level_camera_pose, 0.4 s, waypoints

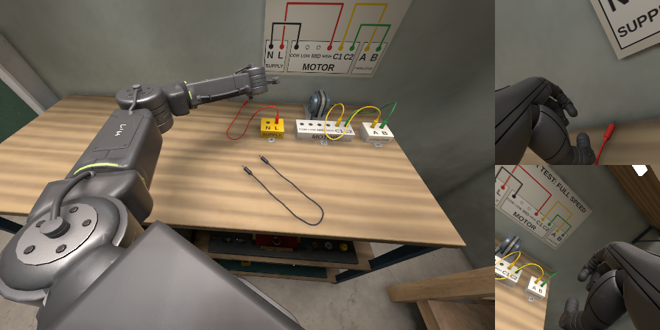R 348 106 212, 12 92 37, 27 -39 88, 13, tips 14 21 90, 14 58 91, 5 37 62, -8 34 55, -18 33 50. L -2 355 672, 3 89 45, 42 40 -82, 14, tips 14 -21 91, 14 -58 91, 6 -37 62, -8 -34 56, -17 -33 50. Base. Head 32 50. Camera 450, 0 77 64, 100 0 0
R587526303512592537527461588013t500500500i500500500m500500500r500500500l500500500 L499589418503589545542540418014t500500500i500500500m500500500r500500500l500500500 B500500500 E500500

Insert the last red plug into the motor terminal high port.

R587527303512592537527461588013 L493600427527586544578507438014t500501500r500499500l499500499
